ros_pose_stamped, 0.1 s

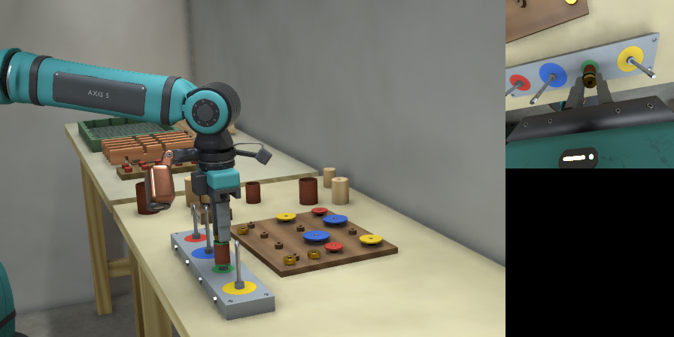R 504 -200 98, 1 -1 -100, 15 -99 1, 22. Camera 338 -1430 517, 18 95 -24, 98 -20 -5
pose: {position: {x: 0.5039, y: -0.1999, z: 0.0982}, orientation: {x: 0.997, y: 0.075, z: 0.003, w: 0.003}}
gripper: {position: 0.0223}

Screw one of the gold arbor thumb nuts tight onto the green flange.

pose: {position: {x: 0.5031, y: -0.1998, z: 0.0980}, orientation: {x: 0.995, y: -0.103, z: -0.002, w: 0.001}}
gripper: {position: 0.0000}
